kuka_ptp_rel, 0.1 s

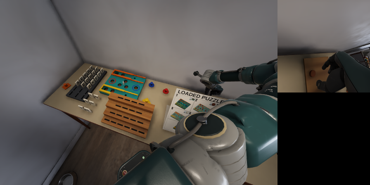R joints 49 102 -99 88 57 -60 106, 156 -698 81, -27 5 -96, -19 -98 0, 20, tips 15 22 125, 15 71 126, 6 44 74, -10 40 66, -21 39 59. Torso joints 759. Base. Head -34 54. Camera 110 -48 690, 48 -33 -82, -57 -82 0

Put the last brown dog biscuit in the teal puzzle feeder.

PTP_REL {A1 -0.19, A2 -0.11, A3 -0.41, A4 -0.46, A5 0.17, A6 0.52, A7 0.65}
